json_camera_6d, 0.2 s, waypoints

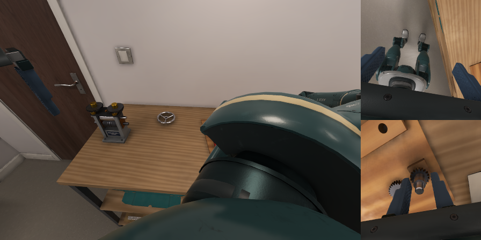R 506 75 683, 0 75 67, 98 13 -14, 32. L -242 12 183, 0 75 66, 58 -54 61, 110. Base. Head -54 41. Camera 574, 0 -75 -66
{"right": {"position": [0.506, 0.075, 0.683], "rotation": [0.194, -0.654, 0.731, 0.981, 0.131, -0.143], "gripper": 0.032}, "left": {"position": [-0.242, 0.012, 0.183], "rotation": [-0.812, -0.386, 0.438, 0.584, -0.537, 0.609], "gripper": 0.110}, "base": [0.000, 0.000, 0.000], "head": [-0.947, 0.722]}

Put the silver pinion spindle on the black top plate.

{"right": {"position": [0.506, 0.075, 0.683], "rotation": [0.194, -0.654, 0.731, 0.981, 0.131, -0.143], "gripper": 0.000}, "left": {"position": [-0.242, 0.012, 0.183], "rotation": [-0.812, -0.386, 0.438, 0.584, -0.537, 0.609], "gripper": 0.110}, "base": [0.000, 0.000, 0.000], "head": [-0.946, 0.721]}
